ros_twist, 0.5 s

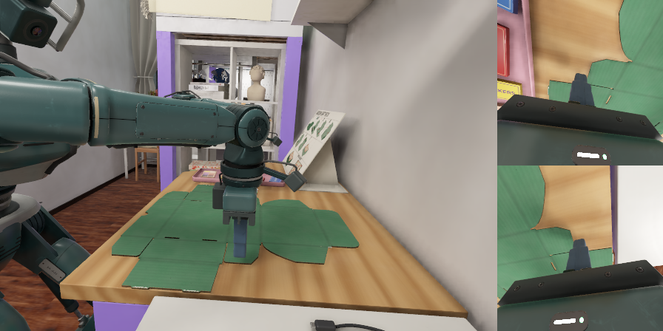R 570 -195 41, 1 4 -100, 0 -100 -4, 0. L 565 207 40, -1 -3 -100, 0 -100 3, 0. Base. Camera 590 -614 285, -3 97 -23, 100 4 5

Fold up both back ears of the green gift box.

right_twist: {linear: {x: -0.003, y: -0.005, z: -0.065}, angular: {x: 0.00, y: 0.00, z: 0.00}}
right_gripper: {position: 0.000}
left_twist: {linear: {x: 0.000, y: -0.008, z: -0.060}, angular: {x: 0.00, y: 0.00, z: 0.00}}
left_gripper: {position: 0.000}
cmd_vel: {linear: {x: 0.000, y: 0.000}, angular: {z: 0.000}}
